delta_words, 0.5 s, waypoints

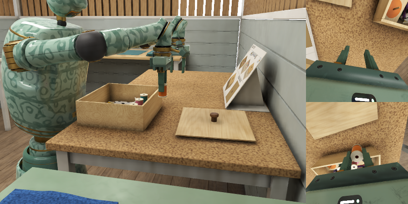R 36 249 1020, 1 100 -1, -24 -1 -97, 31. L 118 240 1334, 0 100 0, -97 0 25, 46. Base. Camera 1202, 0 29 96, 100 0 0

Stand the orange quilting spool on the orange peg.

R left 57 down 8 away 193 tipaway 0 close 4 L right 0 B500500500
